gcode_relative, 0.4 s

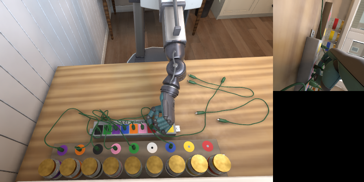R 828 -20 48, 48 -75 -46, 84 54 0, 0, tips 16 38 105, 19 57 104, 7 32 70, -8 29 64, -17 31 56. Base. Camera 1026 -17 582, -55 -11 -83, -12 99 -5

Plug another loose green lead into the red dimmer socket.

G91 G1 X-2.9 Y6.5 Z3.4 A0.0 B0.0 C0.0 S8.9
M100 (thumb) -3.8 -31.7 17.2
M100 (index) -7.2 31.3 18.6
M100 (middle) -1.0 3.1 13.2
M100 (ring) 0.3 1.6 7.7
M100 (little) -0.4 1.0 11.4
